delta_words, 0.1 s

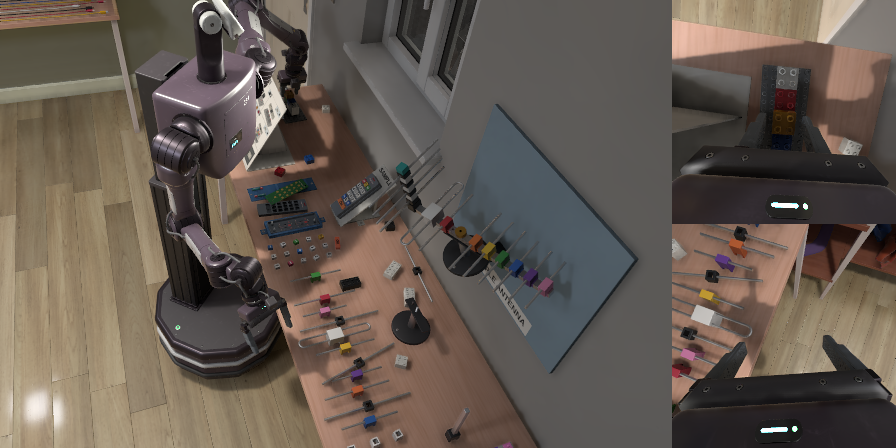R -56 1339 823, 34 88 -34, -71 0 -71, 110. L -76 1363 2019, -11 96 26, 92 0 39, 50. Base. Camera 1448, 6 73 68, 100 -9 0

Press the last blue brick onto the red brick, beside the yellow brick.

R right 0 L up 19 near 2 tipaway 0
